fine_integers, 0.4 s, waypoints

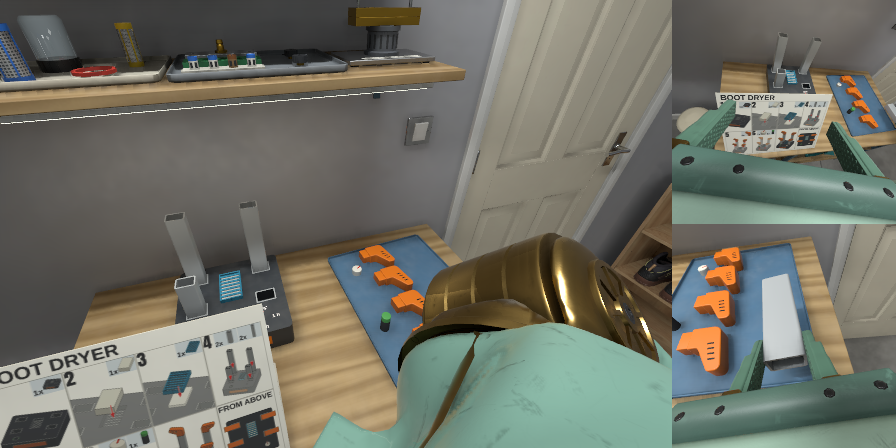R -32 -681 93, 68 -52 -52, -57 -82 8, 44. L 397 37 505, 45 -69 -57, -83 -56 3, 110. Base. Head -58 36. Camera 75 -74 703, 42 -69 -59, -85 -52 0
-3154,-68064,9301,23666,-6796,12845,4351,39698,3747,50540,21656,-11269,11116,11000,0,0,0,-10182,6303

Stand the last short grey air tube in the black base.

-809,-61684,14231,24032,-2571,10864,3362,39711,3748,50534,21659,-11260,11087,11000,3,4,2,-10180,6304
